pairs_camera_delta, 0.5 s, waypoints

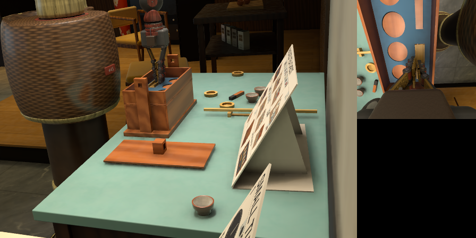R -72 -152 1545, 9 93 35, -95 -3 31, 3. Base. Camera 1313, -9 -93 -35

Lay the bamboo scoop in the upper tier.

position x=+0 y=-6 z=-2 rotation rx=+0.0 ry=+0.0 rz=+0.1 grip=+15 | base forward=+0 left=+0 turn_left=+0.0
